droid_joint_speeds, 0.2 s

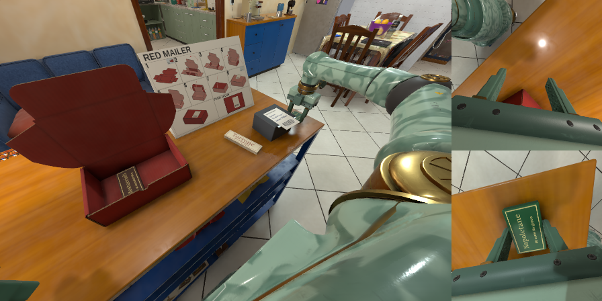R joints 91 81 -85 70 122 -101 -75, 445 -632 15, 0 0 -100, -100 -7 0, 53. L joints 109 57 -81 136 145 -120 71, 362 210 131, -1 -1 -100, 76 65 -1, 70. Torso joints 247. Base. Head -36 48. Camera 169 -47 419, 54 -39 -74, -59 -81 0

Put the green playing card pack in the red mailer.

[0.25, 0.03, 0.15, 0.07, 0.14, -0.52, 0.37, 0.57, 0.00, 0.02, 0.00, 0.01, 0.00, 0.00, -0.01, 0.36, 0.000, 0.000, 0.000, 0.00, 0.00, 0.00]
